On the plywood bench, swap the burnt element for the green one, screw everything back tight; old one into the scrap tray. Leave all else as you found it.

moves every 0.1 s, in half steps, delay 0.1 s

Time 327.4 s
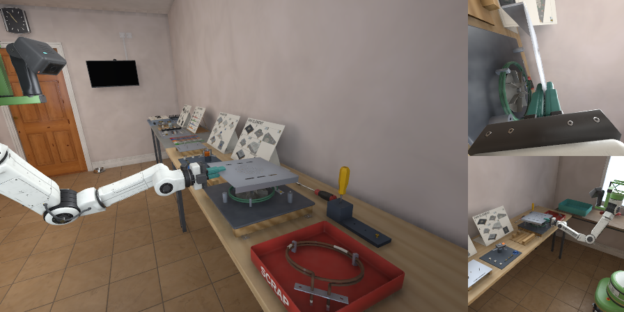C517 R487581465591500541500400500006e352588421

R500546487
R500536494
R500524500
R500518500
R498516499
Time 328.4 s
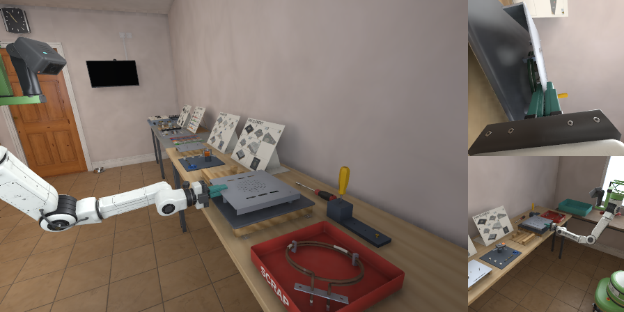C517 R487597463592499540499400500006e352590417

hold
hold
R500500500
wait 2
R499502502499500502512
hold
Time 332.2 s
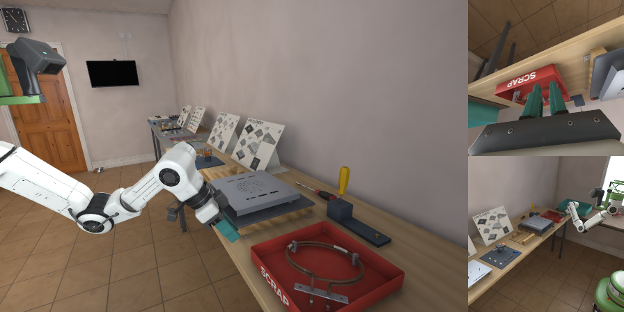C517 R496591376551586508481503598018e396582401

R522498415466468527500e567456461
R514498444477480518500e543472472
R504500476492492506500
hold
hold
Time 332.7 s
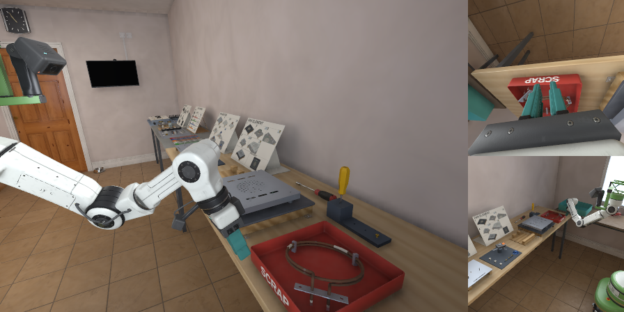C517 R500591361537593498461517590018e410574393

hold
hold
R501500503
hold
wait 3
B503500500
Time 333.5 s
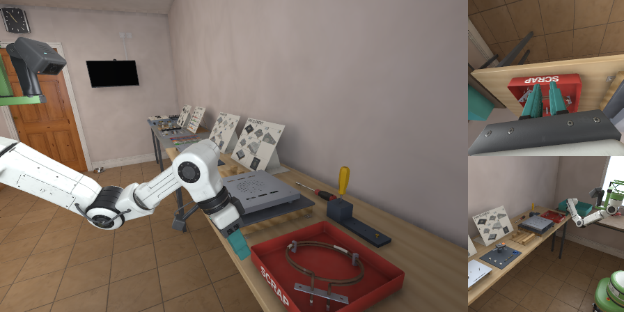C517 R500591361538593498461517591018e410574393

B506500500
B509499500
B512499499
R500500500 B516500499
B519500499
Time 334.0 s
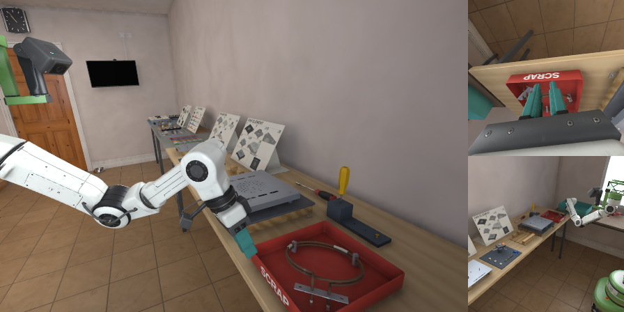C517 R505591363538593498462517591018e414574394

B521500499
B524500499
B527500499
B530500499
B532500499
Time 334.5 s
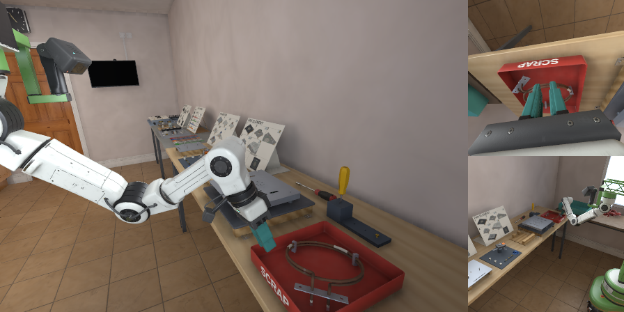C517 R517591367538593498462517591018e425574399

B533499499
B535499498
B537500498
B538500499
B539500499
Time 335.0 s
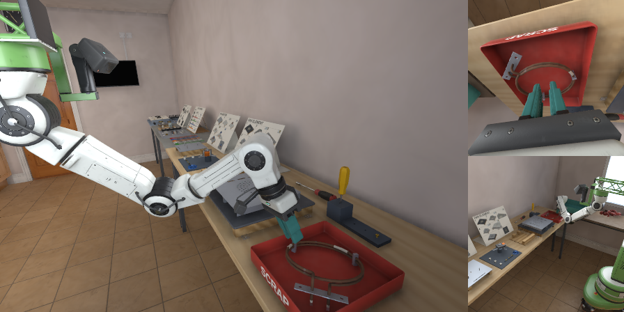C517 R534591374537593498462517591018e443574406

B539499498
B539499498
B540500498
B540500498
B539500499
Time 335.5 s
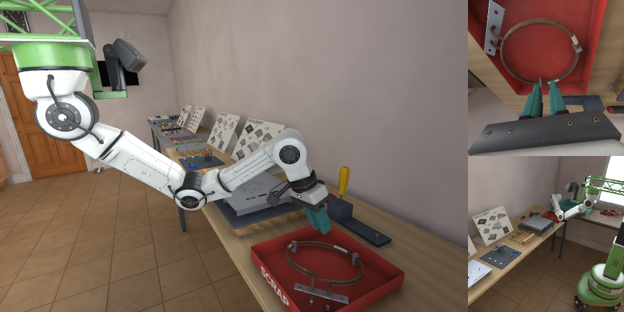C517 R555591381537593498463517591018e463574414

B538499499
B537499498
B536500498
B534500499
B532500499
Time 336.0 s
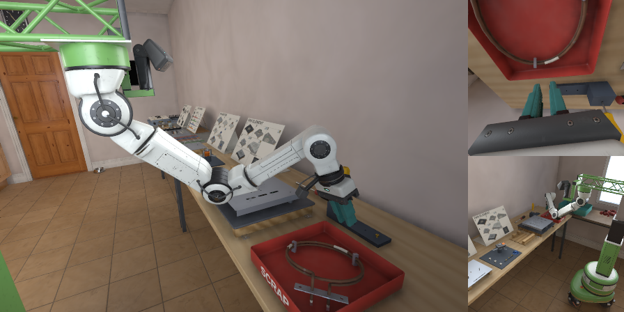C517 R574591388537593497464517591018e483574421

B531500499
B528500499
B525499499
B523499499
B520500499
